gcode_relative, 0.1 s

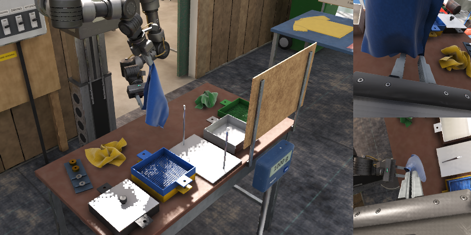R 423 -36 376, 0 42 -91, 100 0 0, 2. L 375 -26 129, 84 -34 -42, -38 -93 0, 27. Base. Camera 1512 -998 1049, -58 60 -55, 72 70 1

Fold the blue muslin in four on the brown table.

T1 G91 G1 X0.0 Y0.0 Z0.0 A0.0 B0.0 C0.0 S0.0
